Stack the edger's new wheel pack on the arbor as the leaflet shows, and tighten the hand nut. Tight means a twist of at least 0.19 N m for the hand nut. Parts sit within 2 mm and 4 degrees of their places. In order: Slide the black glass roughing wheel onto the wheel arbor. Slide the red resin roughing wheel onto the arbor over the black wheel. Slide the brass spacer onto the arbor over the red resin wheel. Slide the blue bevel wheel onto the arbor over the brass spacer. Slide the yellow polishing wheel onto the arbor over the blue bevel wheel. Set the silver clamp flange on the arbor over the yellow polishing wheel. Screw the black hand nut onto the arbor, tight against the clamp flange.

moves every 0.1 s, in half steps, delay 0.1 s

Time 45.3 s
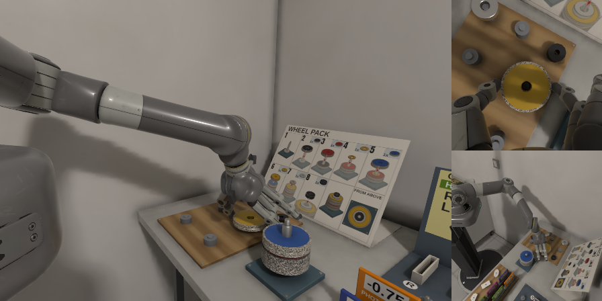C512 R518585418523590536587498451100t500437676i530625657m500560678r470620661e410495371

Rt500503500m500495500
Rt500504500m500500499
Rt500504500i500499501m500492500r500504496
Rt500515500i500495504m500475498r500501499
Rt500526498i500493506m500458493r500497502
Rt500530497i500493506m500455491r500494504
R499496502t500533496i500492506m500454490r500494505
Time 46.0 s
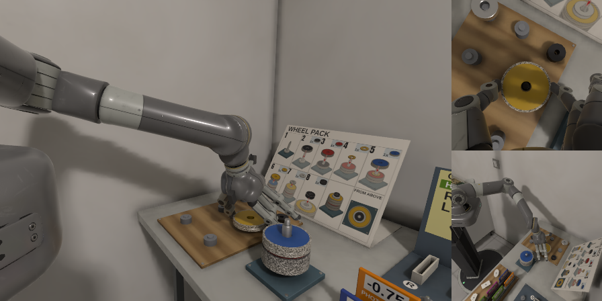C512 R518585418523590536587498451093t500439676i530620661m500555678r470616665e410495371

R500482500i500492506m500454490r500496503
R501464498i500492506
R502436488500504500500i500492505r500498501
R507414476500508500500i500492505e485450498
